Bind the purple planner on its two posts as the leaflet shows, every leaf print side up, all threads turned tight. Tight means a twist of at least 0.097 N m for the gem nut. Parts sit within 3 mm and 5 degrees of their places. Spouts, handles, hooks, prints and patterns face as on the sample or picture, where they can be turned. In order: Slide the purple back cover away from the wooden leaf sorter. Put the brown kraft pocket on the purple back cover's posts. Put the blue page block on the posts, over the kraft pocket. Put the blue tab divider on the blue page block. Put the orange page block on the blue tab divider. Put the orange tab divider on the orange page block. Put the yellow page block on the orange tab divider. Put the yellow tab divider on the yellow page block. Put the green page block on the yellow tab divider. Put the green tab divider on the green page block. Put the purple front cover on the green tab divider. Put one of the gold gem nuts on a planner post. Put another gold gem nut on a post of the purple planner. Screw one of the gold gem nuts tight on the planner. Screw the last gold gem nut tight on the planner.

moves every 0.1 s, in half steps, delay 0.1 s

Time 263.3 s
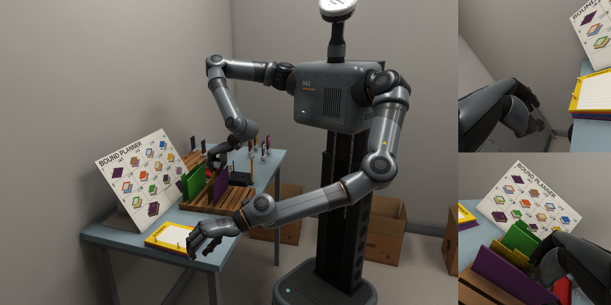C520 R477623535486599503406486531006t517536623i525559624m506559624r487540566e482526590 L468637431449586495583550525026t517474624i525432625m506432625r486432621e599592451

R500514500i500496500m500496500
R500510500t500502501i500495500m500495500
R500510500t500498501i500499500m500499500
R502508498t502512495i499493497m500493496r500500499
R502506498500498500500t504528486i499486493m500486492r500500497
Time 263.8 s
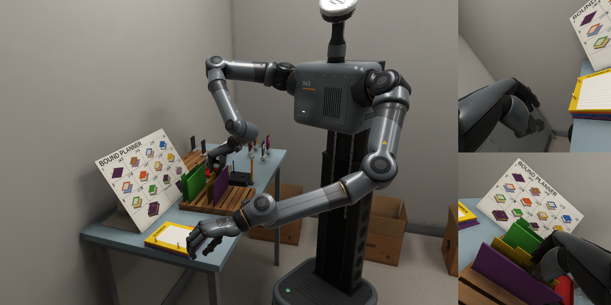C520 R477625535486599503406486531000t516541623i524555625m506555625r487540566e482527589 L468637431449586495583550525026t517474624i525432625m506432625r486432621e599592451

Rt507536478i498480490m500481488
Rr500500497
Rt507535479i498479490m500480488r500500497
R500496500r500500497
R500488500r500500497
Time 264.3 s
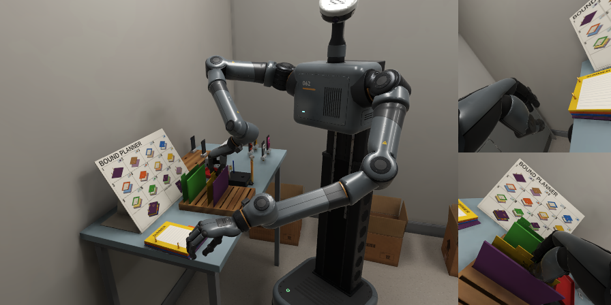C520 R477625534486599503406486530000t516543622i524555624m506555624r487540562e481528589 L468637431449586495583550525026t517474624i525432625m506432625r486432621e599592451

R500474500
R500460500r500501497e507474511
R499448494
R496440481
R488436461r500501499
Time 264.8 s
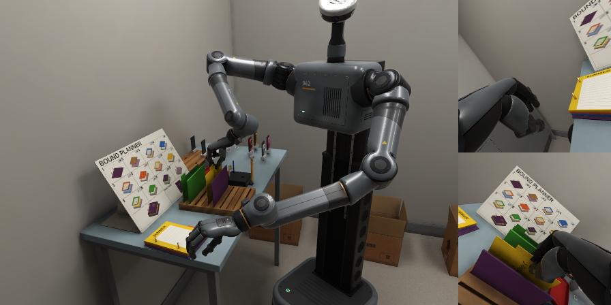C520 R477616533486599503406486530000t516543622i524555624m506554624r487541558e483522592 L468637431449586495583550525026t517474624i525432625m506432625r486432621e599592451

R482436442
R477434427
R474434421
R474434419
R475436423498502500500
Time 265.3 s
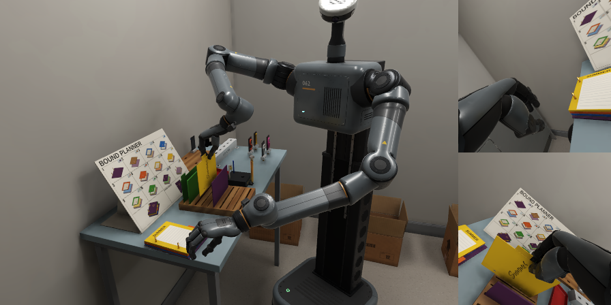C520 R471598516486599503406486530000t516543622i524555624m506554624r487542557e484516586 L468637431449586495583550525026t517474624i525432625m506432625r486432621e599592451

R478446434494506499500
R479458446488510497500
R482472460481516492500
R485484472475522489500
R486492481475524489500
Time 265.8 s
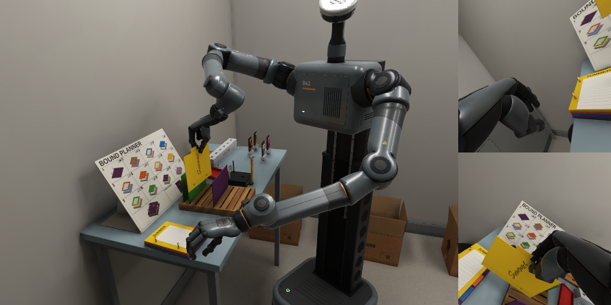C520 R466587501490599494409494541000t516543622i524555624m506554624r487542557e484514577 L468637431449586495583550525026t517474624i525432625m506432625r486432621e599592451

R486496482473524489500
R486500482473524489500
R488500481473524489500
R490502481473524489500
R490506483473524489500
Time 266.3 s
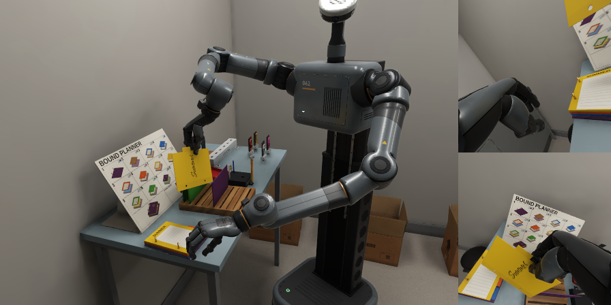C520 R462586495496596471421515559000t516543622i524555624m506554624r487542557e483517579 L468637431449586495583550525026t517474624i525432625m506432625r486432621e599592451

R489510485473524487500
R489510485475522489500e497510506
R493508489485514492500e500502502
hold
hold
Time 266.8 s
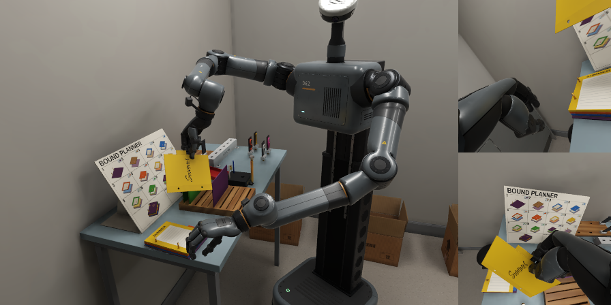C520 R460588491498589454434534567000t516543622i524555624m506554624r487542557e482520581 L468637431449586495583550525026t517474624i525432625m506432625r486432621e599592451

R502498500
hold
hold
R500500502
R500500504
hold
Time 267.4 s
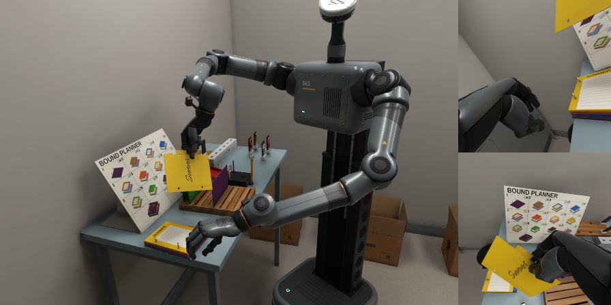C520 R460588490498589453434534567000t516543622i524555624m506554624r487542557e482520581 L468637431449586495583550525026t517474624i525432625m506432625r486432621e599592451

R500498500
hold
hold
R497508494488512495500
R493518487477522492500
R489524487473524489500
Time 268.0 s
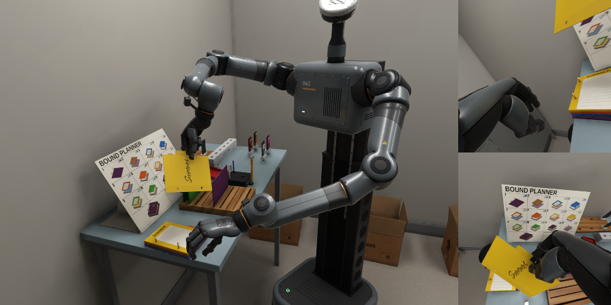C520 R459589489497586449439539569000t516543622i524555624m506554624r487542557e482521582 L468637431449586495583550525026t517474624i525432625m506432625r486432621e599592451

R491526487473524487500
R493528485473524487500
R493530485473524489500
R493536487475526489500
R493540489475526487500
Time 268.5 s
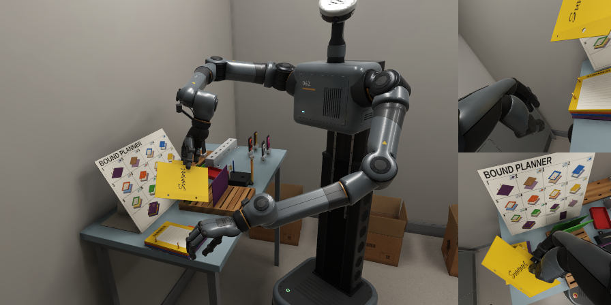C520 R457596485492571430460562568000t516543622i524555624m506554624r487542557e481527584 L468637431449586495583550525026t517474624i525432625m506432625r486432621e599592451

R495544487473524487500
R495546487473524489500
R495550489473524489500
R497554490473524489500
R499558490473524489500
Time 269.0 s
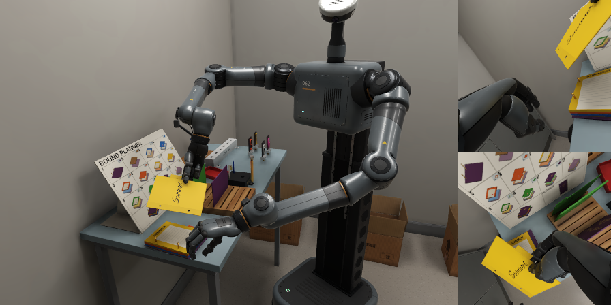C520 R454608481481554418483581557000t516543622i524555624m506554624r487542557e480535586 L468637431449586495583550525026t517474624i525432625m506432625r486432621e599592451

R499562492473524489500
R499566494473524489500
R499570494475524487500
R501570494475522487500
R500566496477522490500t508535479i498478489m500481489r500501499e505540492
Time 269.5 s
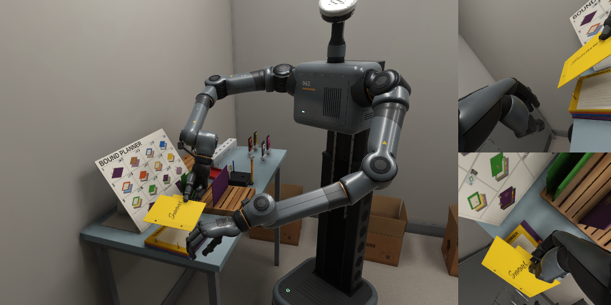C520 R453625478466535413503593536000t516543622i524555624m506554624r487542557e481547587 L468637431449586495583550525026t517474624i525432625m506432625r486432621e599592451

R502554498482516494500
R502538498488510497500
R500524500494506497500
R500510500
R500506500
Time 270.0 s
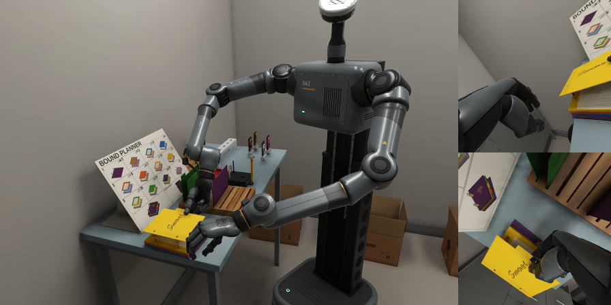C520 R453636478458526413511597524000t517543622i524554624m506554624r486543556e482555585 L468637431449586495583550525026t517474624i525432625m506432625r486432621e599592451

R500506500
hold
hold
R500500500
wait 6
R502502498
R502508498502500502500
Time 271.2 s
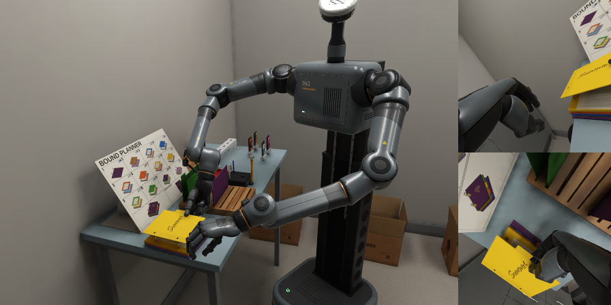C520 R453637478458526413511596524000t517543622i524554624m506554624r486543556e482556585 L468637431449586495583550525026t517474624i525432625m506432625r486432621e599592451

R502512500504500504500
R502514500
R502514500
R500512500502502500500
R498506500506502499500
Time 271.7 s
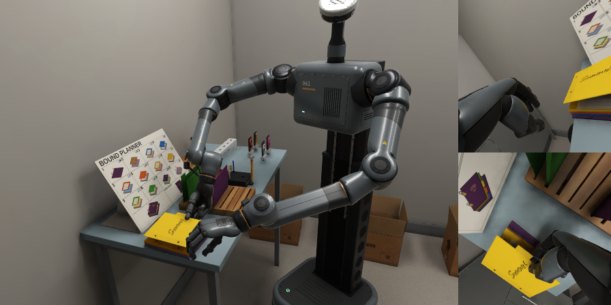C520 R453641478457527414509596526000t517543622i524554624m506554624r486543556e482558583 L468637431449586495583550525026t517474624i525432625m506432625r486432621e599592451

R498500498510500497500
R498494496517500492500
R499488494521500488500
R497490494519500492500
R501494494513498495500
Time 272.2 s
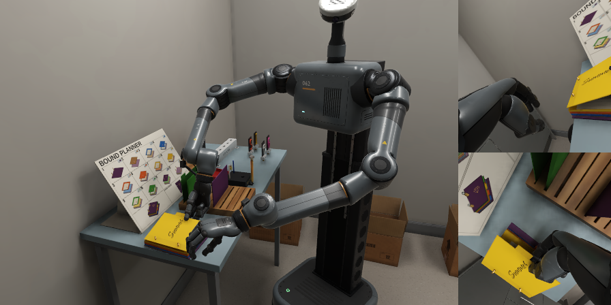C520 R453640477459541419515591538000t517543622i524555624m506554624r486543556e482556579 L468637431449586495583550525026t517474624i525432625m506432625r486432621e599592451

hold
R498500500
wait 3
Rt504519491i499488495m500490495
Rt499500500i500499500m500499500
Rt500499500i500501500m500501500
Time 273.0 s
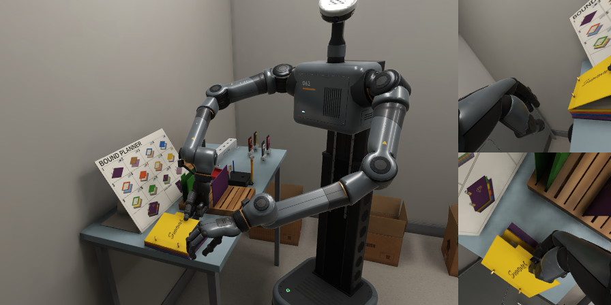C520 R453640476460545420516589542000t517543622i524555624m506554624r486543556e482556577 L468637431449586495583550525026t517474624i525432625m506432625r486432621e599592451

R500498500t500499500i500502500m500502500
R500498498t500499499i500502499m500502499
R500500498t500498500i500502500m500502500
R500500500t500493500i501506500m500505500r500499504
R500500502t500493501i500505500r500497506
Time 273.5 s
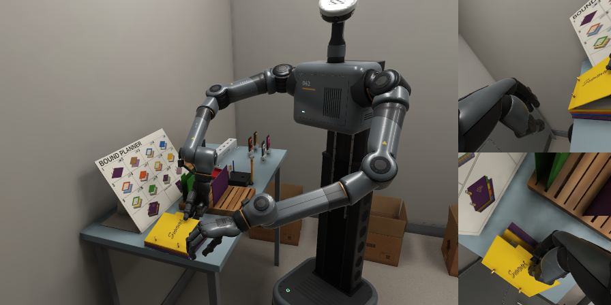C520 R453640476460545420516589542001t516540622i524558624m506557624r486543556e482556577 L468637431449586495583550525026t517474624i525432625m506432625r486432621e599592451

Ri500503500r500498507
Rr500499506
Rr500500504
Rr500500503
R500498500502502498500
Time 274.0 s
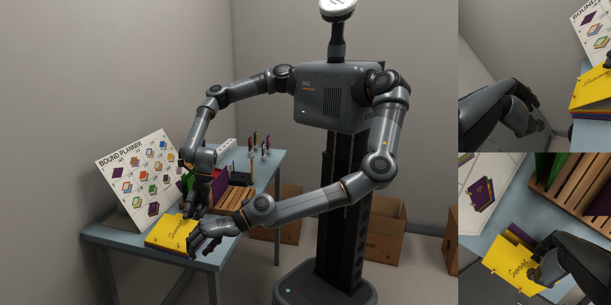C520 R453640476460545420516589542013t516533623i525562625m506562625r487540565e482556577 L468637431449586495583550525026t517474624i525432625m506432625r486432621e599592451

R500498502506502497500t501499500
R502498502515500493500
R504500504523500490500
R505500507530500485500
R507498511534500483500
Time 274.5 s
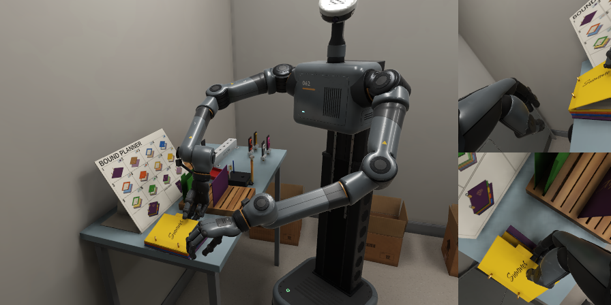C520 R453640477462555425521584551014t517532623i525562625m506562625r487540567e482555574 L468637431449586495583550525026t517474624i525432625m506432625r486432621e599592451

R509492515534500483500
R508482521532502485500
R508468521528506485500
R508456517522514482500
R504450517516524481500
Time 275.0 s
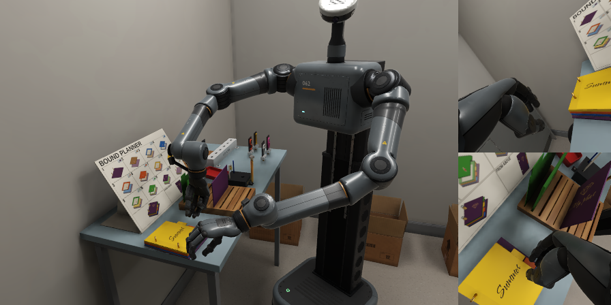C520 R455637482471579446534561571014t517532623i525562625m506562625r487540567e483553566 L468637431449586495583550525026t517474624i525432625m506432625r486432621e599592451

R500452520510530483500
R499456528508532483500t500501500i500499500m500499500
R498458536506532482500t500507498i500496499m500496498r500500499
R500462542506532482500t500501500i500499500m500499500r500499500
R499466548508534483500t501507498i500496499m500496499r500500499
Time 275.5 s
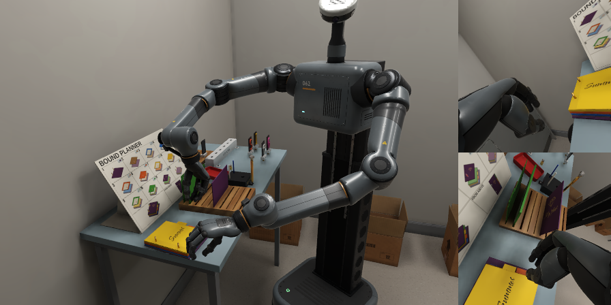C520 R456625490474588461561547564011t517534623i525561624m506560624r487540566e482549567 L468637431449586495583550525026t517474624i525432625m506432625r486432621e599592451

R499468552508534483500t501512496i500494498m500494498r500500497e494482540
R500470556506532482500t500499500i500501500m500501500r500500501
R500474560506532482500t499493502i500503501m500503501
R500478564508532483500t499491503r500500502
R498482564508532483500m500502501
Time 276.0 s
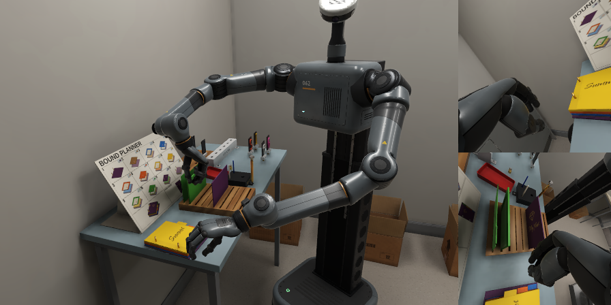C520 R456617505478594474584532543005t517538622i525559624m506558623r487540566e480545579 L468637431449586495583550525026t517474624i525432625m506432625r486432621e599592451

R498484562508532483500
R500488562506534482500 L500500500
R500490560506534482500
R498492558508532481500
R497496552508532483500
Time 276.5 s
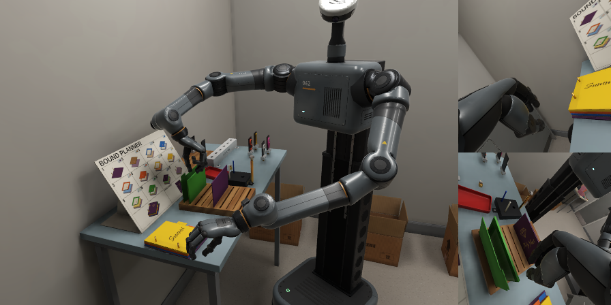C520 R456613521486598484597517519011t517533623i525560624m506560624r487540567e481544593 L468637431449586495583550525026t517474624i525432625m506432625r486432621e599592451

R497500546506532482500
R500502540506532482500
R499504532508532483500 L502500498
R497506526508532483500
R498510518506528484500
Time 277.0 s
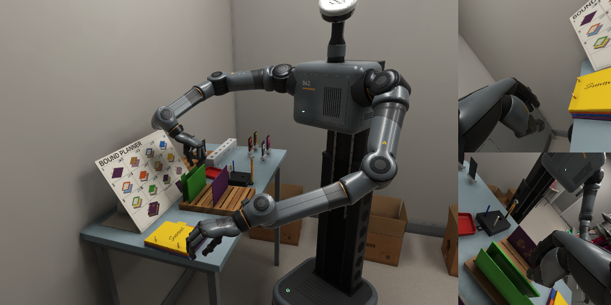C520 R456613534501600493599498486011t517533623i525560624m506560624r487540567e483545601 L468637431449586495583550525026t517474624i525432625m506432625r486432621e599592451

R499510510503522490500 L498500502
R499510506503512494500
R500508502
R500508500500502498500
hold
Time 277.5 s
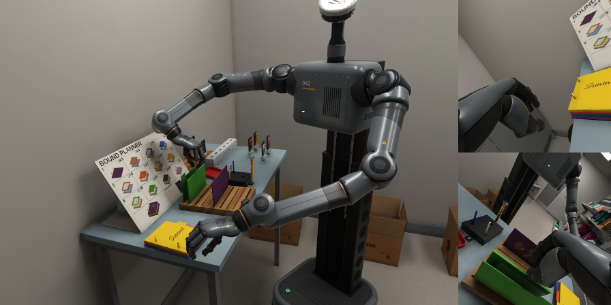C520 R456615537509599495595490470011t517533623i525560624m506560624r487540567e484547603 L468637431449586495583550525026t517474624i525432625m506432625r486432621e599592451

R502502500
hold
R500500500
hold
hold
R500506502
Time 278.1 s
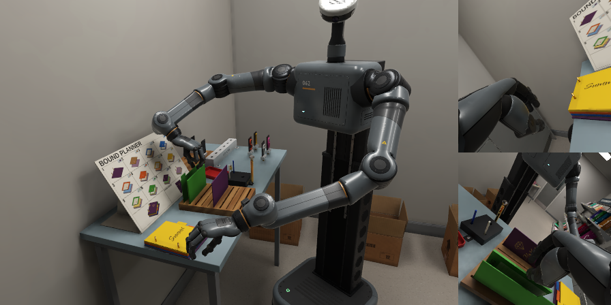C520 R456616537509599495595490469011t517533623i525560624m506560624r487540567e484548602 L468637431449586495583550525026t517474624i525432625m506432625r486432621e599592451

R498512504502500500500
R497520506
R495526506502500500500
R498530504
R500528500t500502500i500498500m500498500
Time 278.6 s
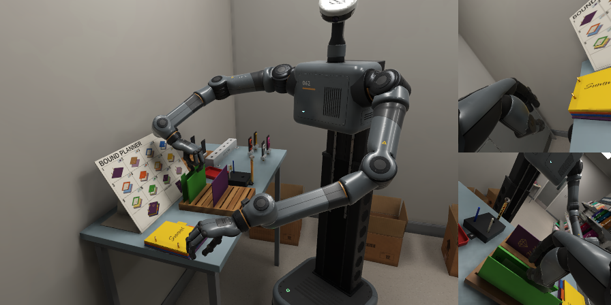C520 R455621538510599497595490469011t517533623i525560624m506560624r487540567e483550601 L468637431449586495583550525026t517474624i525432625m506432625r486432621e599592451

R502522500t500504500i500496500m500495500
R500516500t500504500
R500510500t500504500i500496500m500495500
Rt500504500i500496500m500495500
Rt500499500i500495500m500501500
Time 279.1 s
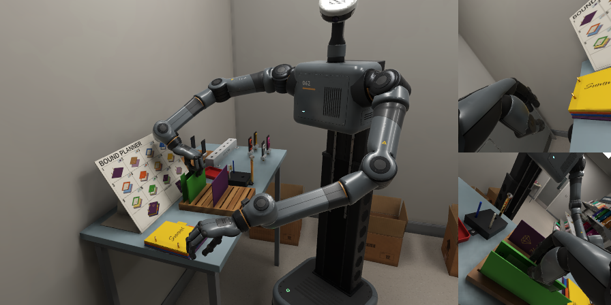C520 R456626538509599497595490469003t517537624i524556625m506556625r487540567e483552600 L468637431449586495583550525026t517474624i525432625m506432625r486432621e599592451

Rt501508497i500497498m500496497
Rt503525489i499490495m500489493r500500498
Rt506538480i499483491m500482490r500500497
R500498500t507539477i498480490m500481489
R500492500t507537478r500500497
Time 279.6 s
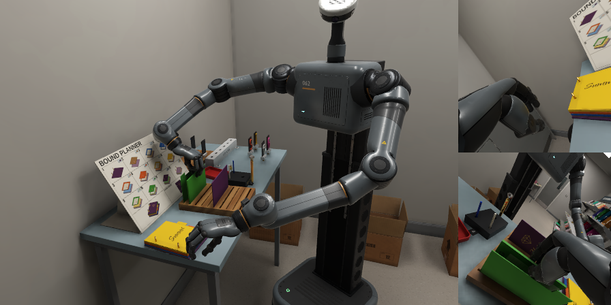C520 R455626539509599497595490469000t516539623i524555624m506555624r487540564e484552600 L468637431449586495583550525026t517474624i525432625m506432625r486432621e599592451

R500484500r500500497
R500472500r500500497
R500460498r500500497
R499448492
R496440483r500501497
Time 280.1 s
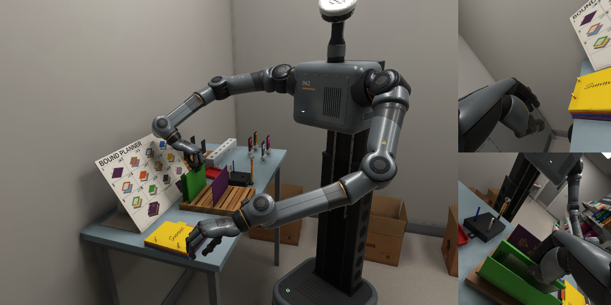C520 R455619538509600497595490469000t516540622i524555624m506555624r487540560e483550601 L468637431449586495583550525026t517474624i525432625m506432625r486432621e599592451

R489434465
R483430448
R479428432t507536479r500501499 L502500498
R477428425
R477426423
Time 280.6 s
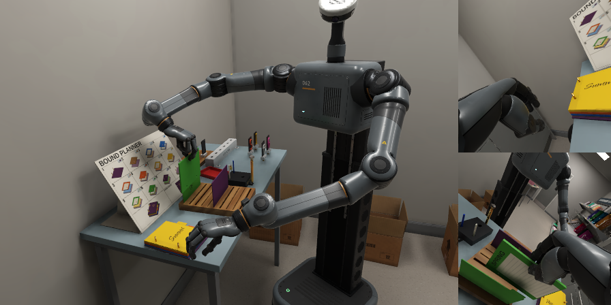C520 R451601526510599496595490469000t516540622i524555624m506555624r487542557e481545593 L468637431449586495583550525026t517474624i525432625m506432625r486432621e599592451

R477428425500498502500
R482436434499496506500
R488446441497494510500
R495464451494488516500
R502482464490482521500
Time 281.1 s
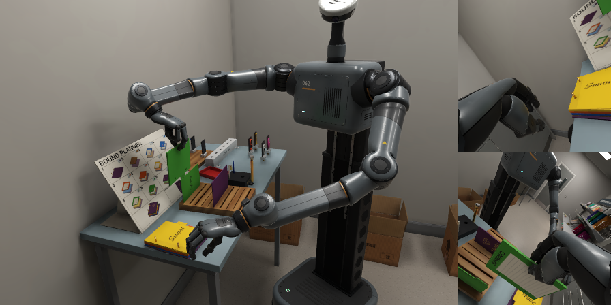C520 R446584507505600495596494473000t516540622i524555624m506555624r487542557e481541572 L468637431449586495583550525026t517474624i525432625m506432625r486432621e599592451

R505494472487478525500
R506500477487478527500
R508508477487478529500
R509510475487476529500 L500500500
R508512477489476527500
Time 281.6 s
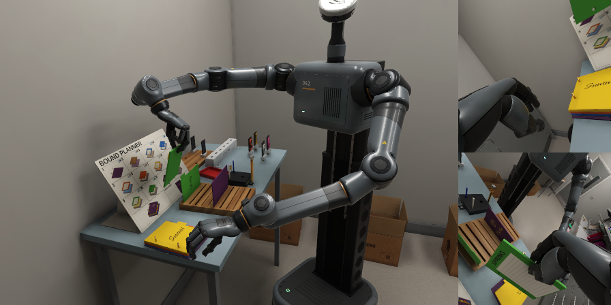C520 R447584499483597484598516492000t516540622i524555624m506555624r487542557e481536573 L468637431449586495583550525026t517474624i525432625m506432625r486432621e599592451

R506516477487476527500e498490516
R508520477487476527500e498490516
R508524479487478527500
R508526481487478527500
R506530482487476525500
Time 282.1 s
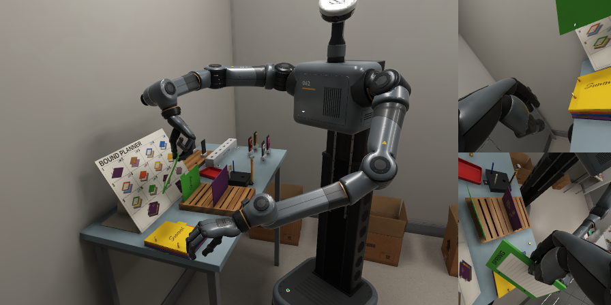C520 R448590492464588468591541510000t516540622i524555624m506555624r487542557e480534577 L468637431449586495583550525026t517474624i525432625m506432625r486432621e599592451

R506532482487476527500
R506538482489476527500
R505540486489478527500
R505542486487478527500
R505544486487476527500
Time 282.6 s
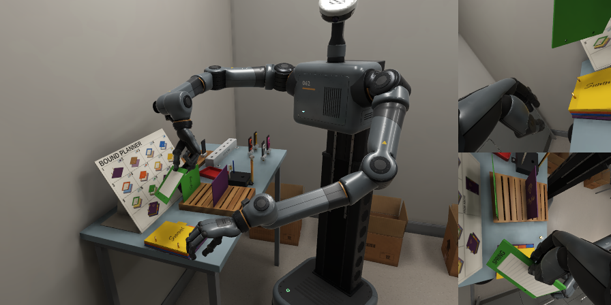C520 R448599487453573450574564523000t516540622i524555624m506555624r487542557e480536581 L468637431449586495583550525026t517474624i525432625m506432625r486432621e599592451

R503548486487476527500
R503550488487478527500
R503554488487478527500
R505556490487476527500
R505558492487476527500
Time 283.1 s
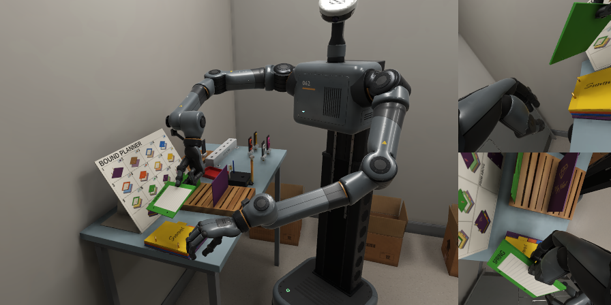C520 R449612482449553432549582528000t516540622i524555624m506555624r487542557e480541585 L468637431449586495583550525026t517474624i525432625m506432625r486432621e599592451

R503562492487476527500
R501564492489476527500i498479489r500501499
R501564494489478525500
R500562496490480523500e503526494
R500550500492486519500
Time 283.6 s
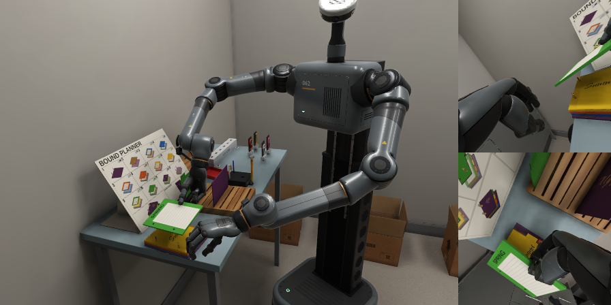C520 R450629479455534417521594527000t516540622i524555624m506555624r486543556e481549586 L468637431449586495583550525026t517474624i525432625m506432625r486432621e599592451

R500534500493490513500
R502522500
R500512502
R500506500
R500504500
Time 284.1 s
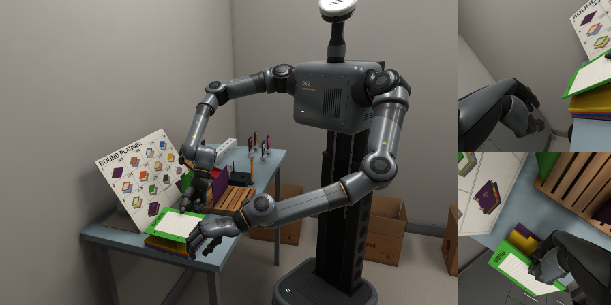C520 R449636479458527413512596524000t516540622i524555624m506555624r486543556e481553585 L468637431449586495583550525026t517474624i525432625m506432625r486432621e599592451

R500504500
hold
hold
hold
R502500500500498502500
R500504500498498504500
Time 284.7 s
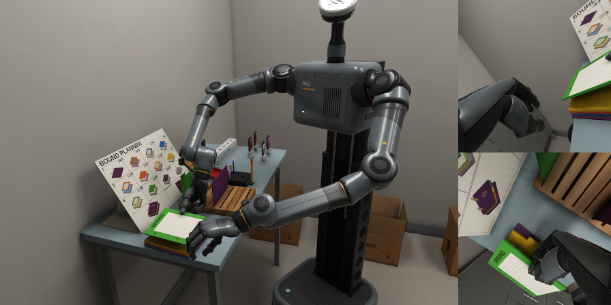C520 R449637479458527413512596524000t516540622i524555624m506555624r486543556e482554584 L468637431449586495583550525026t517474624i525432625m506432625r486432621e599592451

R500506500497498506500
R500508500497498506500
R500506498
R500506500
R500506500
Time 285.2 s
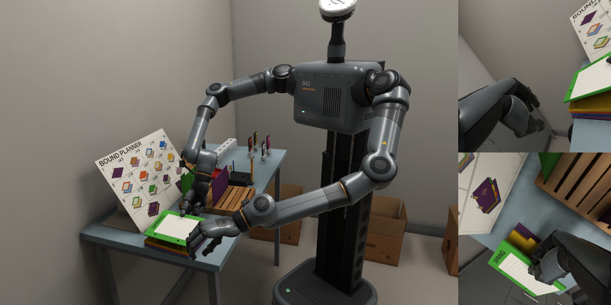C520 R449639479459524412508597523000t516540622i524555624m506555624r486543556e482555584 L468637431449586495583550525026t517474624i525432625m506432625r486432621e599592451

R500508500
R500510500
R500512500502500500500
R500510500
R500508500504500498500
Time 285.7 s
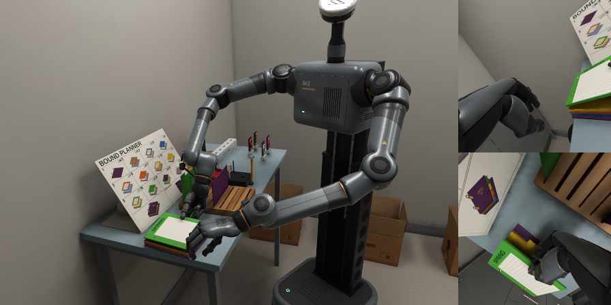C520 R449642479459525412508597524000t516540622i524555624m506555624r486543556e482556583 L468637431449586495583550525026t517474624i525432625m506432625r486432621e599592451

hold
R500500500
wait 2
Rt504519492i499489495m500490495
Rt501500500i500499500m500499500
Rt500499500i500501500m500501500
